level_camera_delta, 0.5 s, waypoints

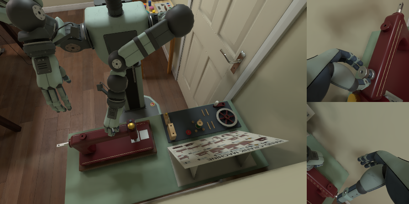R -249 370 262, 0 100 0, 24 0 -97, 81, tips 13 -10 103, 18 89 104, 3 90 105, -11 90 102. L -160 596 254, 0 100 0, 26 -1 96, 31, tips 12 -17 105, 20 -62 105, 5 -61 105, -8 -34 55. Base. Camera 849, 0 85 53, 100 0 0

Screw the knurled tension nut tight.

R500500500500500500500 L500500500499462499500t500500500i500499500m500501500r500500500 B500500500
